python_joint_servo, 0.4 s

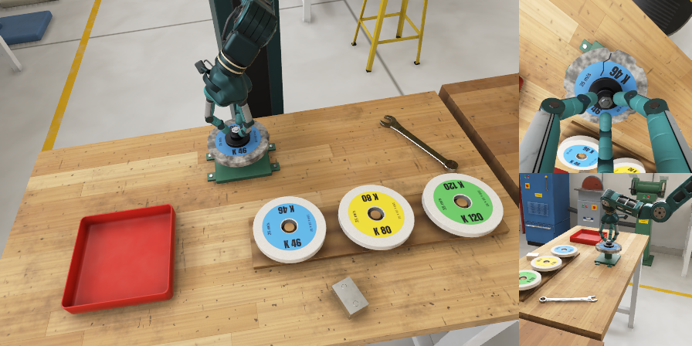R joints 20 34 70 -39 -93 -109, 525 -232 130, 0 0 -100, 12 99 0, 27, tips 0 -22 153, 19 11 153, -19 11 152. Torso joints 842. Base. Camera 1131 -343 697, -62 15 -77, 34 94 -9
arm.servo_j([0.343, 0.592, 1.219, -0.677, -1.616, -1.895])
arm.gripper.move(0.027)
arm.move_thumb(0.000, -0.022, 0.153)
arm.move_index(0.019, 0.011, 0.153)
arm.move_middle(-0.019, 0.011, 0.152)
torso.move(0.842)
base.move(0.000, 0.000, 0.000)

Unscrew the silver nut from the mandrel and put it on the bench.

arm.servo_j([0.344, 0.587, 1.205, -0.674, -1.596, -1.889])
arm.gripper.move(0.023)
arm.move_thumb(0.000, -0.019, 0.153)
arm.move_index(0.016, 0.009, 0.153)
arm.move_middle(-0.017, 0.010, 0.152)
